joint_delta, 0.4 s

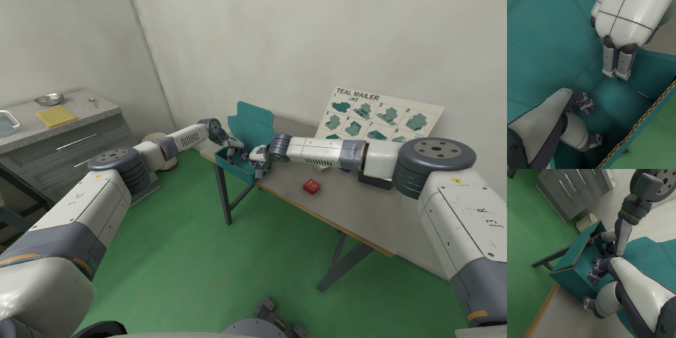R joints 90 15 -106 79 61 -40 18, 658 34 848, 31 -16 -94, 53 84 3, 26, tips 13 29 123, 25 69 125, 8 69 125, -10 42 58, -22 41 52. L joints 78 25 -85 48 101 -51 -32, 726 154 818, -3 2 -100, -66 75 3, 44, tips 14 -17 125, 24 -77 126, 6 -76 125, -10 -40 67, -22 -39 59. Torso joints 625. Base. Head 6 44. Camera 126 8 1342, 72 8 -69, 11 -99 0

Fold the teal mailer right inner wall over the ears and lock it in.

R511406477370651409358509t502493502i498503501m499501500r500499504l500499506 L490480495462504485482505t500500500i499502499m501489503r500500500l500500500 B500500500 E500500
